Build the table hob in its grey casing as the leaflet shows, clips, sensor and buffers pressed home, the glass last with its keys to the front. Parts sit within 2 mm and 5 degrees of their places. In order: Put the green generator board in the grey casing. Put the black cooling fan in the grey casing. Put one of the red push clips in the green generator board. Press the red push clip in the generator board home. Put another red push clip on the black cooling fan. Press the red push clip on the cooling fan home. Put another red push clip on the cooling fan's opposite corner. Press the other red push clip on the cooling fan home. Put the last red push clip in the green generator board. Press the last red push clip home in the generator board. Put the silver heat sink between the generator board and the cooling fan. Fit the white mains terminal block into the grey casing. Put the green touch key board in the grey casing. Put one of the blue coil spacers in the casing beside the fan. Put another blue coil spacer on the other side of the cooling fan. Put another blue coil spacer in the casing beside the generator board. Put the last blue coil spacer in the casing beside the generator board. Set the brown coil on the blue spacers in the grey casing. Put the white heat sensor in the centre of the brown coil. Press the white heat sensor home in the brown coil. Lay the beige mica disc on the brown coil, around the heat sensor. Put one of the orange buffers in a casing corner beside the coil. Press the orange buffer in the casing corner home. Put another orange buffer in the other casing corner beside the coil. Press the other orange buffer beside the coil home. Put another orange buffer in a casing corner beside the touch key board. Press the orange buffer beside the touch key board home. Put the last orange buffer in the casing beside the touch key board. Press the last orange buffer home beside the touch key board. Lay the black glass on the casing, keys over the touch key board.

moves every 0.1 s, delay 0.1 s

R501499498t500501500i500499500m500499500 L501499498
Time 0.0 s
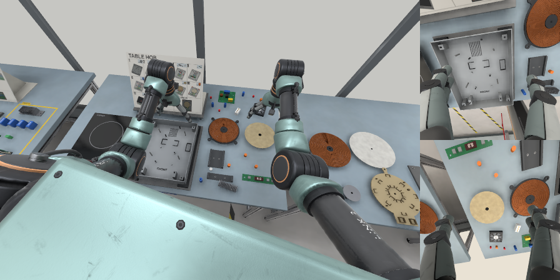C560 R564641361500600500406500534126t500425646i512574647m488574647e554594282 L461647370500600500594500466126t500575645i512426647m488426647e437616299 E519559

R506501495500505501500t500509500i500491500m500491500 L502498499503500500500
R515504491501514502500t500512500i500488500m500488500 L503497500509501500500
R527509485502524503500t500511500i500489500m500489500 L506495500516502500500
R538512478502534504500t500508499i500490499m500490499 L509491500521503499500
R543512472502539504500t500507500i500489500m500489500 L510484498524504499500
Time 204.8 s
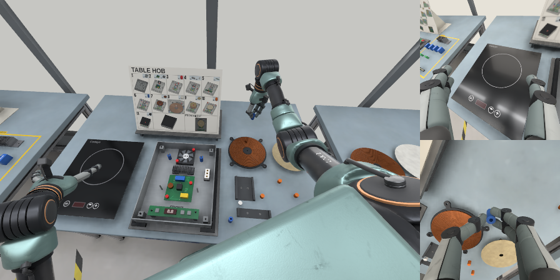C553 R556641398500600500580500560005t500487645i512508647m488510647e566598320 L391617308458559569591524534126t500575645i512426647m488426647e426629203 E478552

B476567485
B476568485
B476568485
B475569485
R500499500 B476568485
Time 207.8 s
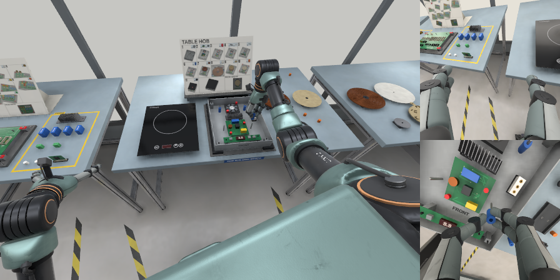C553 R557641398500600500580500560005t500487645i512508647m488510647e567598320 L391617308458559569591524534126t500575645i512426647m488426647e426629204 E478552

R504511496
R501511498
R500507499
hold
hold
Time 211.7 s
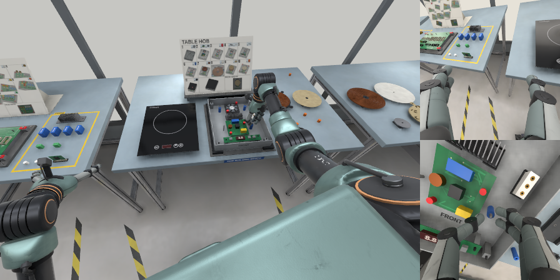C553 R558653398500600500581500559018t500482645i512517647m488517647e566600319 L391617308458559569591524534126t500575645i512426647m488426647e426629204 E478552

hold
hold
hold
R501487498500499500500t500497500i500503500m500503500
R504477495500496500500
R518479488500485500500m500503500
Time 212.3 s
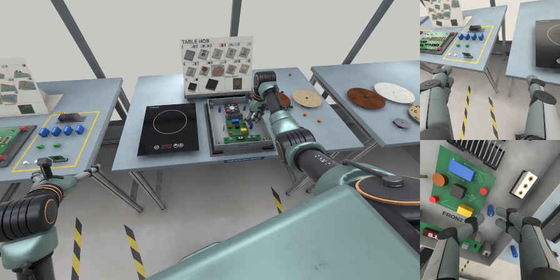C553 R558649398500600500580500560020t500481645i512518647m488518647e567600319 L391617308458559569591524534126t500575645i512426647m488426647e426629204 E478552

R534486479500473500500
R544493474500466501500
R545498473500465501500
R544499474500464500500
R544500473500464500500
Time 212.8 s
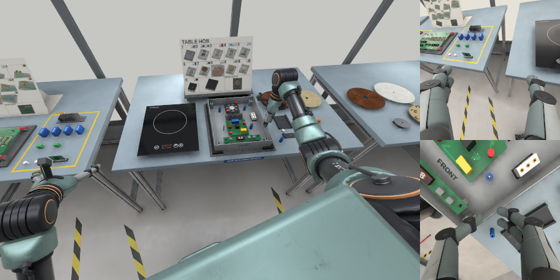C553 R577645387500600500538500593024t500479645i512520647m488520647e591601308 L391617308458559569591524534126t500575645i512426647m488426647e426629204 E478552

R540504475500467500500
R533509479500471500500
R521515486499482500500
R508518494499493501500
R500512498
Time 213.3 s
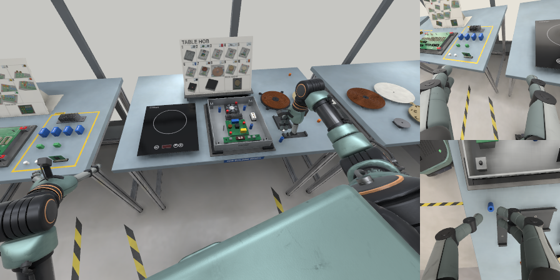C553 R594650377500600500490500599024t500479645i512520647m488520647e606597298 L391617308458559569591524534126t500575645i512426647m488426647e426629204 E478552

hold
hold
hold
hold
R500499499
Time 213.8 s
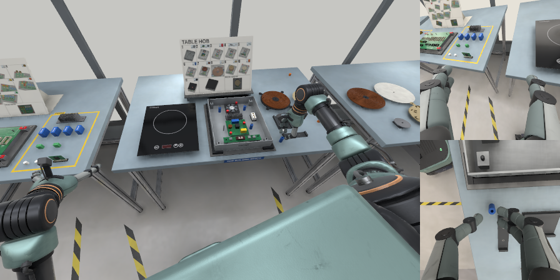C553 R594652377499600500489500599024t500479645i512520647m488520647e606598298 L391617308458559569591524534126t500575645i512426647m488426647e426629204 E478552

R500504500
R499512501501500499500
R499517501
R500519500
R500514499
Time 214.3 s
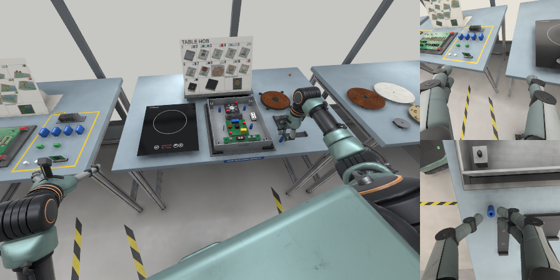C553 R594658377500600500489500599024t500479645i512520647m488520647e603601298 L391617308458559569591524534126t500575645i512426647m488426647e426629204 E478552

hold
R500500499
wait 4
R499498499
hold
hold
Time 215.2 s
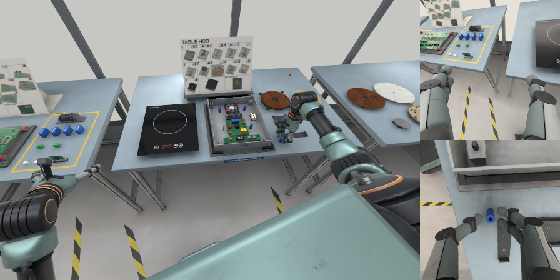C553 R594661378500600501489500599024t500479645i512520647m488520647e602602298 L391617308458559569591524534126t500575645i512426647m488426647e426629204 E478552

hold
Rt500505500i500494500m500494500
hold
Rt500505500i500494500
Rt500505500i500494499m500494499
Rt500505500i500494500m500494500
Rt500505500i500494500
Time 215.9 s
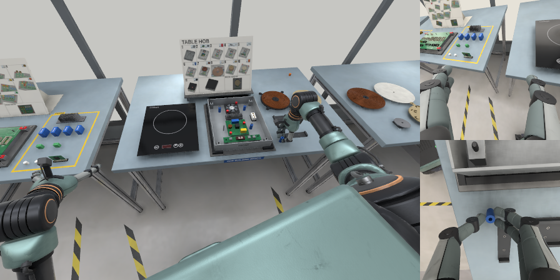C553 R594661378500600501489499599011t500485645i512513647m488513647e602602298 L391617308458559569591524534126t500575645i512426647m488426647e426629204 E478552

Rt500505500i500495500m500495500
Rt500502499i500498499m500498499
Rt500505498i500497498m500496498
Rt500507496i500495497m500495497
R500493499t500507497
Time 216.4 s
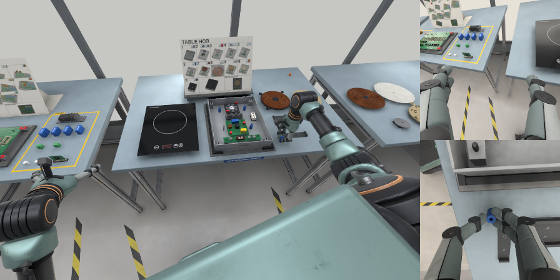C553 R594661378500600501489499599006t500487646i512510647m488511647e602602298 L391617308458559569591524534126t500575645i512426647m488426647e426629204 E478552

R499483499t500507497i500495498m500495498
R499470499
R498459498
R490459501
R474469505500498500500
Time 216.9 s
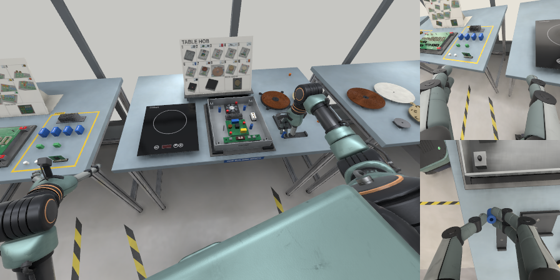C553 R593647378500600501489499599005t500488645i512510646m488510646e606596299 L391617308458559569591524534126t500575645i512426647m488426647e426629204 E478552

R459479508499496500500
R452491510499495500500
R449497511500495500500
R448499510500495499500
R449499509500494499500
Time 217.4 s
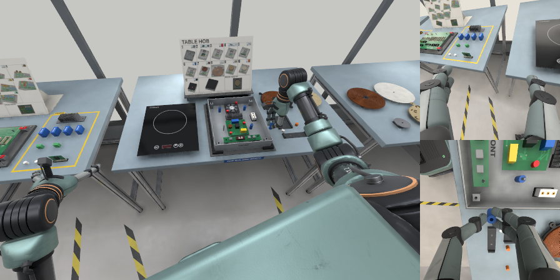C553 R570640383500600500482500598005t500488645i512510646m488510646e584604309 L391617308458559569591524534126t500575645i512426647m488426647e427629204 E478552

R449499510501494500500
R450499510501495500500
R449499510500495500500
R449499510500495500500
R449499511501495500500
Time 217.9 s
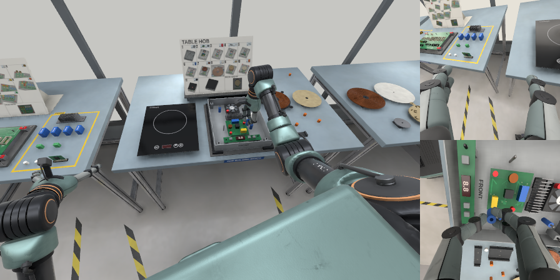C553 R543641389500600500472500596005t500488645i512510646m488510646e559605316 L391617308458559569591524534126t500575645i512426647m488426647e427629204 E478552

R453500510501495500500
R459502508500496500500
R469507505500497500500
R483513503
R495513501501499500500
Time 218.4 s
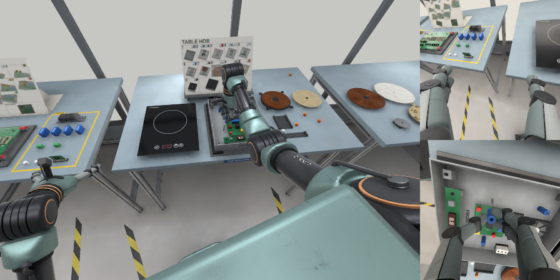C553 R522643394501600500465501594005t500488645i512510646m488510646e543600319 L391617308458559569591524534126t500575645i512426647m488426647e427629204 E478552

R500506499
hold
hold
hold
R501502498502500501500
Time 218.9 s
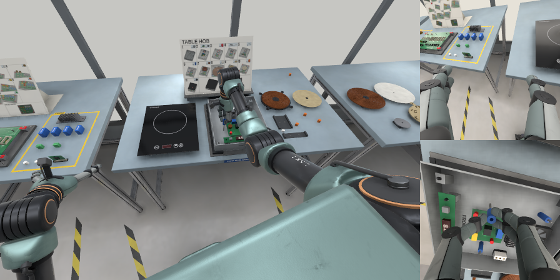C553 R521646394501600500464500593005t500488645i512510646m488510646e543600318 L391617308458559569591524534126t500575645i512426647m488426647e427629204 E478552

R501505498504500502500
R502505498
R501504498
R500503499
R500505499
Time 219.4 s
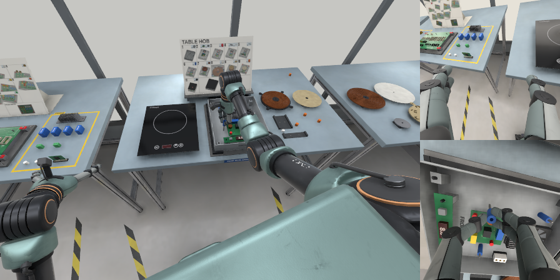C553 R521649394499600504464496593005t500488645i512510646m488510646e544603316 L391617308458559569591524534126t500575645i512426647m488426647e426629204 E478552

R500509499
R500514498
R500515499
R501515499
R500511499
